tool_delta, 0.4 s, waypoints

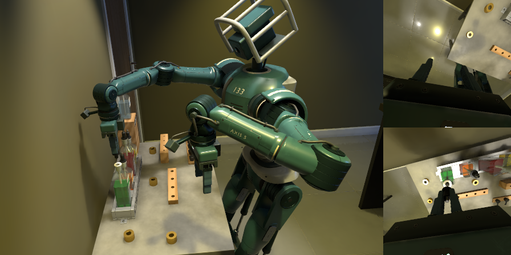R -290 535 926, 1 100 0, -8 0 100, 14. L 14 494 670, 0 100 0, -25 0 97, 68. Base. Camera 821, -2 45 90, 100 3 0

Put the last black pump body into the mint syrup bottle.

R500501507500500500486 L500500500 B500500500
